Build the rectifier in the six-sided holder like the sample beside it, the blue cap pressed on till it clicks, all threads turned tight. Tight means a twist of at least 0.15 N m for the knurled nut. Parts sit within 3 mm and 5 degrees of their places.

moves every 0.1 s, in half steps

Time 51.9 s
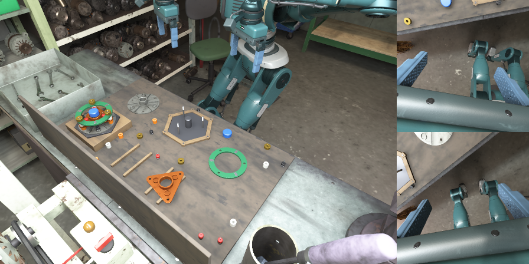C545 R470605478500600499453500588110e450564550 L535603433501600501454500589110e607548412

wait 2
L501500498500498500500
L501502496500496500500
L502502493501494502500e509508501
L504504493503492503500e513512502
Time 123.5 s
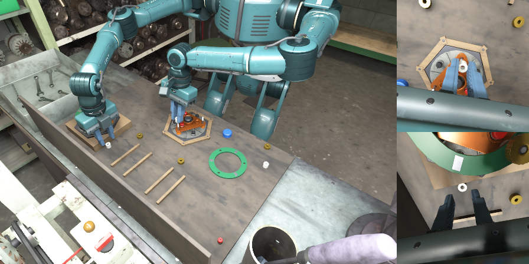C545 R424649390500600500564500577028e435584464 L481640406490599489423500564015e555573385

hold
L500502500
L502506499
L501512498498500501500
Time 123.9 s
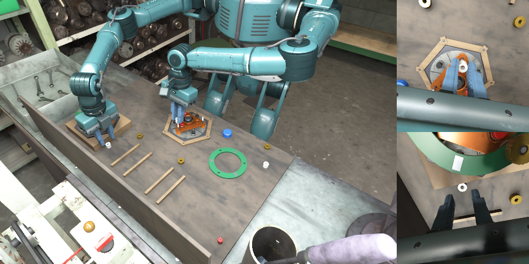C545 R424649391500600500564500577028e435584464 L481641406490599489423500564015e555573384

L499518498
L500522500
L500526500
L500528500
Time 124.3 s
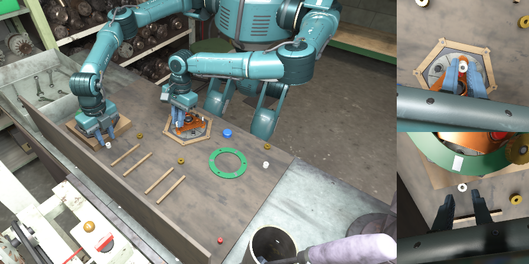C545 R424649391500600500564500577028e435584464 L481646405490599488423500564015e555576385

L500528500
L500522500
L500514500
L500508500
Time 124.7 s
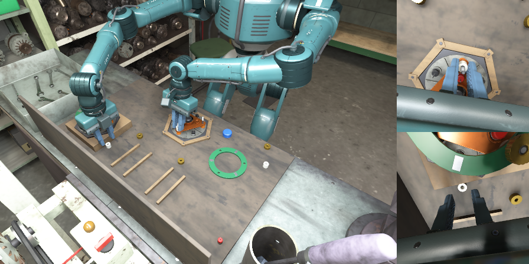C545 R424649391500600500564500577028e435584464 L481650406490599488423500564014e554578385

hold
hold
R500506500 L500502500500500500510
R501514502 L500502500500500500507
R501526502
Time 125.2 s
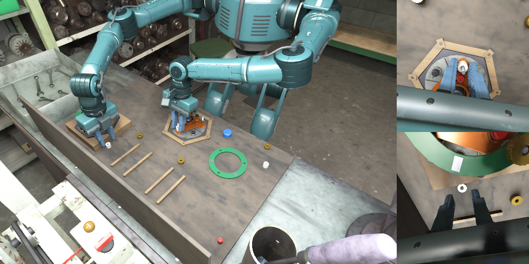C545 R424650391500600500564500577028e435584464 L481650406490599488423500564022e554578385

R498536501 L500496500
R500530500 L500474500
R500518500500500500471 L502450493500500500503
R500506500 L511440467498498501500
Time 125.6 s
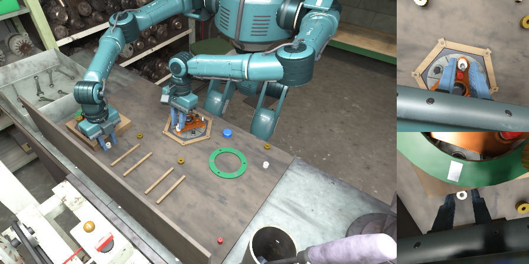C545 R424656391500600500564500577023e436587464 L481645405490599488423500564024e555576384

L522446435497496503500
L531468409495496504500
L533488398495496504500
L535500395495496504500
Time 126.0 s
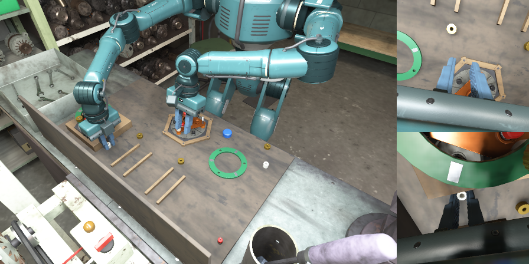C545 R424656391500600500564500577014e436587464 L487637388488598485421500562024e565571379

R500496500 L535506395495496504500
R500476500 L535512395493496504500
R504452501 L535514395493494504500
R525442513500506500500 L535514395495496504500
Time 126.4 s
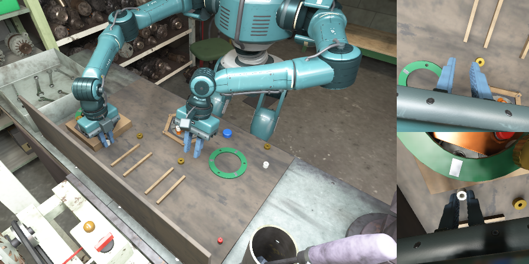C545 R424651391500600500564500577014e435585464 L494639366485597480419500559024e576573376

R549446529500512500500 L535516395495496504500
R572460543500518500500 L535516397493496504500
R586474549499522498500 L535516397493496504500
R596484554501524498500e478488538 L535518397495496504500
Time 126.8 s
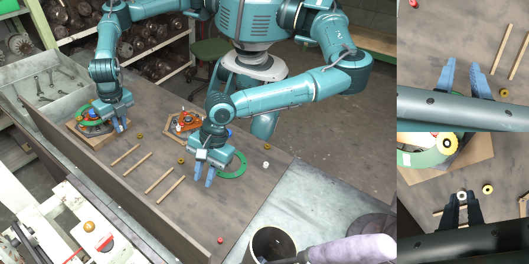C545 R438642399499600499572501569014e429581474 L501643344483596476418500557024e582576375

R599488555501524498500e483488532 L535518395495496504500
R599488555502524499500 L533518398493496504500
R596488554500524500500 L533516402493496504500
R596490554499524498500 L526516421495496504500
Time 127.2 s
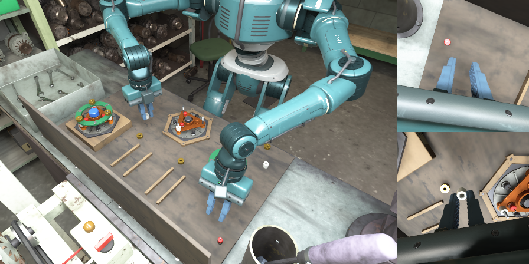C545 R458639410499600499583501556014e426579479 L509646322481594472416500554024e583580375

R598490554501522498500 L518518444496496501500
R598494554501522498500 L510512470
R594498553502522499500 L501504489498500501500
R576504544500520500500
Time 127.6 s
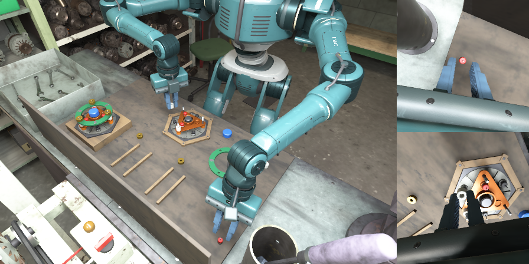C545 R478638422500600499591500541014e426579477 L511649314481593470415500553024e580583376

R556510531500514500500
R530510516e507500488
R510504505501502498500
hold
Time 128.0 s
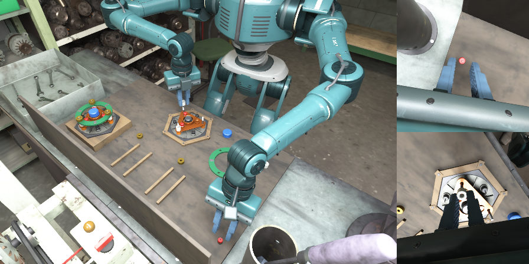C545 R485639426501600500593500535014e428579475 L511649314481593470415500553024e580583375

hold
hold
hold
R499504498
R499508498
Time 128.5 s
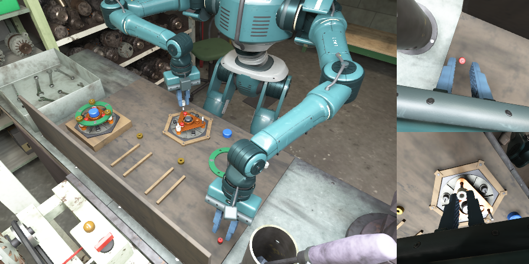C545 R485640426501600500594499535014e428580475 L511649314481593470415500553024e580583375

R500514500
R500518500
R500522500
R500526500
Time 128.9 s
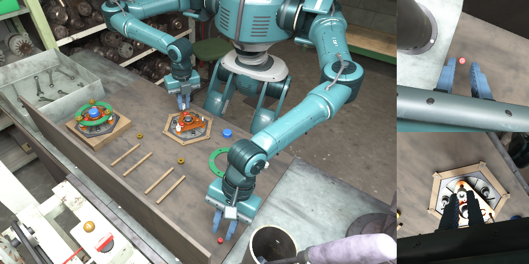C545 R485644426501600500594499535014e428582475 L511649314481593470415500553024e580583375

R500528500
R500526500
R500522500
R500514500
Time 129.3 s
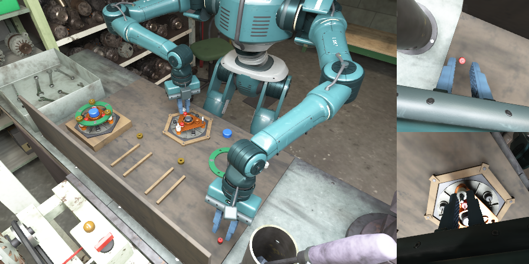C545 R485649426501600500594499535014e428584475 L511649314481593470415500553024e580583375

R500506500
hold
hold
R500504500500500500510 L499506498
R500504500500500500508 L499514496
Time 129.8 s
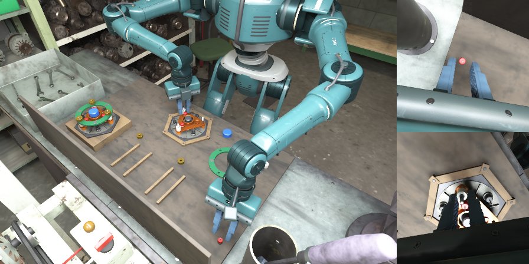C545 R485649426501600500594499535021e428585475 L511650314481593470415500553024e580583376

L496526493
R500494500 L493532490
R500472500 L493528492
R498450499500494500511 L496518495500500500475
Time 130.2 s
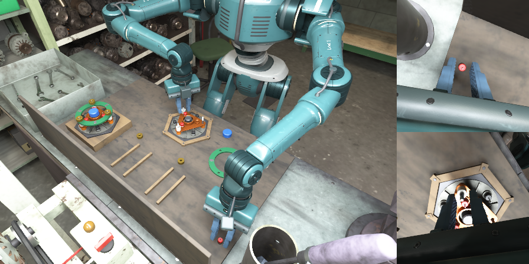C545 R485646426501600500593499536022e428584475 L510655312481593470415500553024e576587377

R480444496500468500500
R458452494500438500500
R443464490502424499500
R436474490502422499500
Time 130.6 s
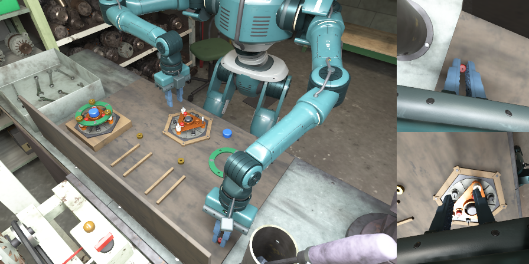C545 R476637425501600501569499572033e426578479 L510656312481593470415500553011e575587377

R432480490500422500500
R430482490500420500500 L499498502
R430484490500420500500e489484526 L496484514500504500500
R431486488500420500500 L495468531500512500500
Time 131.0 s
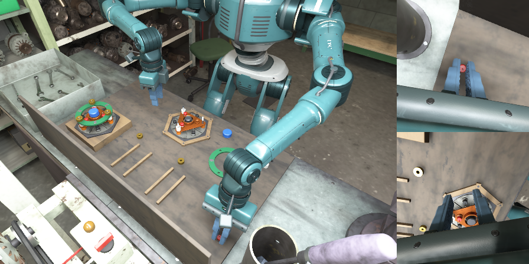C545 R461633422501600501519499598033e423576486 L509654314480593470416500555010e576586377

R431486488500420500500 L492464563500522500500
R430486490500420500500 L487472594500532500500e561464487
R430486490498420501500 L484478610500536500500e551470490
R429488488498420501500 L483478614502536501500
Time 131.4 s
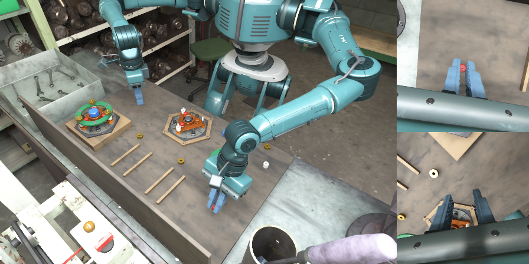C545 R447630420500600500462500593033e421574490 L507648334474593475431500572011e588579374

R429490488500420500500 L485478614502536499500
R429490488500420500500 L484478612502536499500
R429492488500422500500 L483480614502536499500
R432498490500424500500 L483480614502538499500
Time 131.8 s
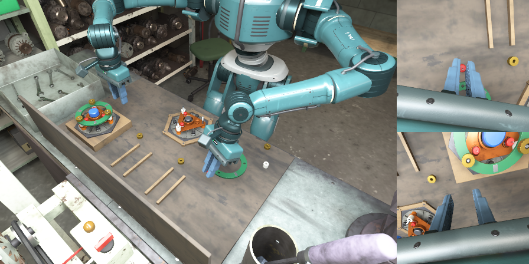C545 R432628417500600500418500558033e421574492 L503643358468593483452500588011e594576374

R445506492500436500500 L485480614502538499500
R461510495500450500500 L485482614502536499500
R480508496498472501500 L485484614500536500500
L485486614500536500500
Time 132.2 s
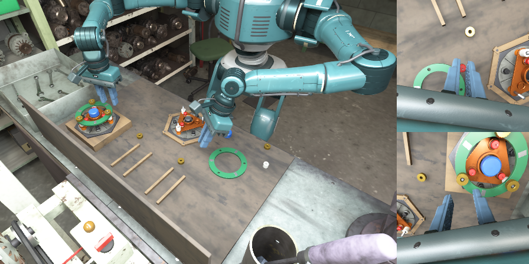C545 R425630416500600500405500531033e421575491 L500639382465593492477500597011e593575374

R500500500 L485488615502536499500
L485492615502536499500e463490503
Re500494500 L485502614502536499500
L487514607500534500500
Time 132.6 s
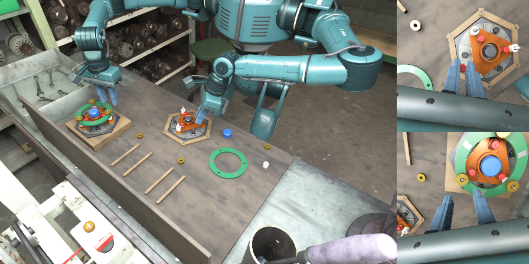C545 R425629416500600499405500531033e421575491 L497638406465594502503499600011e585573374

L491526580500530500500
L494536550502522499500
L496526522502512501500
hold
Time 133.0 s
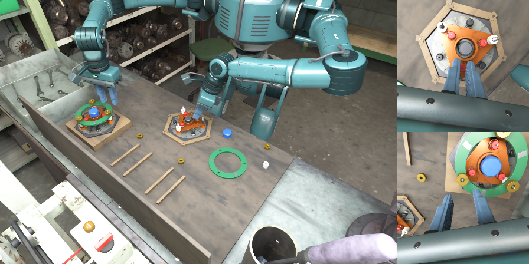C545 R425630416500600500405500531033e421574491 L496644415465593507517499599011e579576375

hold
hold
L500508500499500498500
L501518502
L501520502
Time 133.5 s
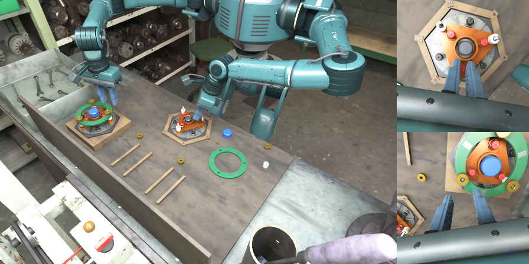C545 R425629416500600499405500531033e421574491 L496646415466594507517499599011e579577375

L500514500
L500512500
L500510500
L500506500
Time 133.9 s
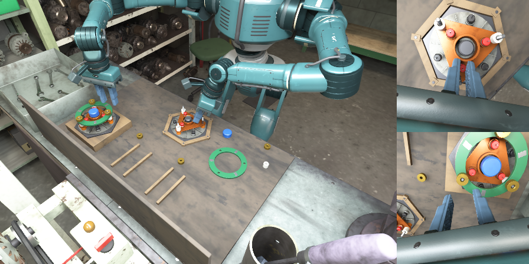C545 R425629416500600499405500531033e421574491 L496649415465594507517499599011e579579376

hold
hold
L502502499500500500510
L502502499500500500508
hold
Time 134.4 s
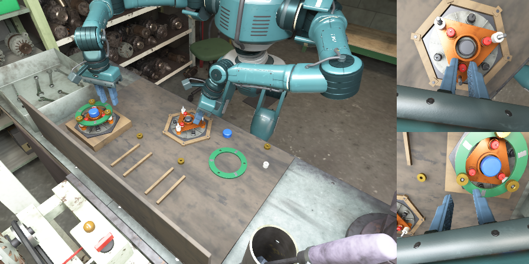C545 R425629416500600499405500531033e421574491 L496649415465594507516499599019e579579376

hold
L500486500
L502464499499496498500
L517452486498490494509
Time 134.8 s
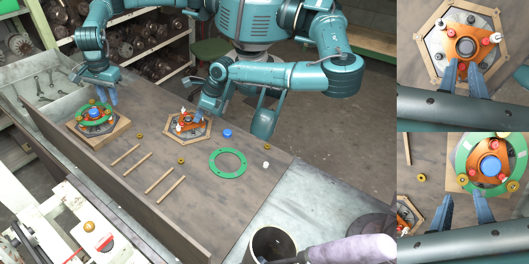C545 R425629416500600500405500531033e421574491 L497646415466594506516499599019e579577375

L541452464499482490500
L563464445500476487500
L577486437500474485500
L582504433500474485500
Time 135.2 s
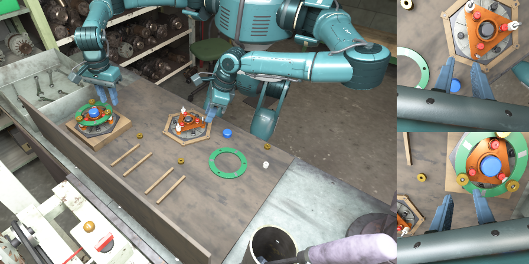C545 R425629416500600499405500531033e421574491 L508638405473596501500499600028e590571374

L582512433500472485500
L582516433502472485500
L582518433502474485500
L582522435502474485500e562496510
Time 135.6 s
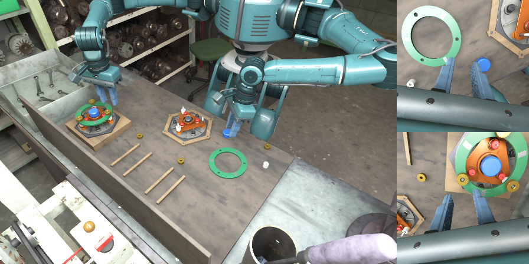C545 R425629416500600499405500531033e421574492 L526641391484599498480499598028e606572375

L581522435504474484500
L581520435504474484500
L581522437504474486500
L569524445505476488500
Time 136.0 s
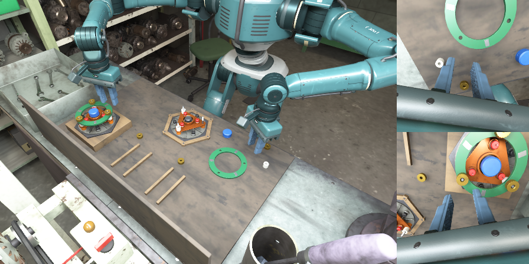C545 R425629416500600499405500531033e421574492 L543646378495600498462499592028e619572378

L552522459503482491500
L532516475502488493500
L514508490
hold
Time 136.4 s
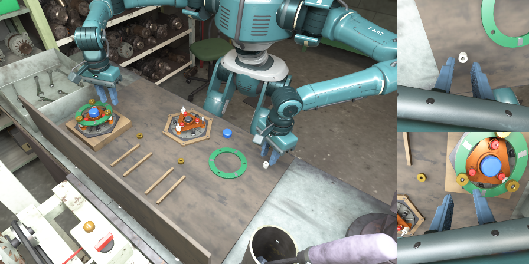C545 R425629416500600499405500531033e421574492 L551649372500600500453499588028e623573379

hold
hold
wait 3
L498500501
hold
